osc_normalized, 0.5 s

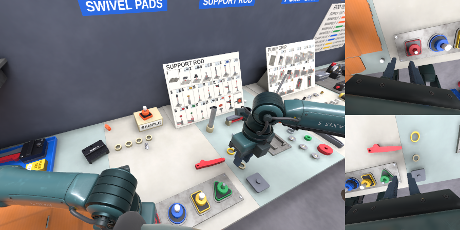R 338 -300 109, 0 0 -100, 18 -98 0, 26. L 233 44 82, -1 0 -100, -24 -97 1, 34. Base. Camera 112 -20 540, 74 -18 -65, -23 -97 0

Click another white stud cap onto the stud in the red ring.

[0.000, 0.000, 0.000, 0.000, 0.000, 0.000, 0.54, -0.144, 0.446, -0.169, 0.041, 0.156, 0.099, 0.39, 0.000, 0.000, 0.000]
